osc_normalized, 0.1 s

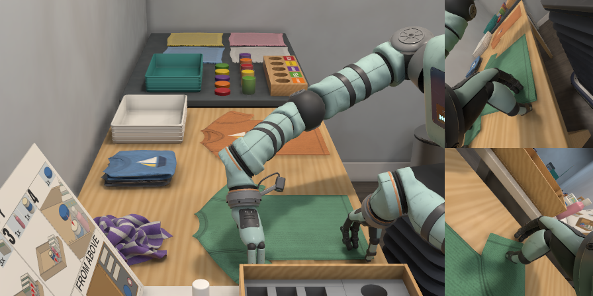R 579 115 19, 0 0 -100, 14 99 0, 33, tips 13 17 104, 18 62 105, 4 63 105. L 357 102 17, 0 0 -100, -19 98 0, 34, tips 13 -16 104, 18 -62 105, 4 -63 105. Base. Camera 856 1001 662, -22 -89 -40, -97 24 0

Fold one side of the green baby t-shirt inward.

[0.000, 0.000, 0.000, 0.000, 0.000, 0.000, 0.17, 0.000, 0.000, 0.000, 0.000, 0.000, 0.000, 0.000, 0.000, 0.000, 0.000, -0.001, -0.004, 0.000, 0.000, 0.000, 0.16, 0.000, 0.000, 0.000, 0.000, 0.000, 0.000, 0.000, 0.000, 0.000, 0.000, 0.000, 0.000]
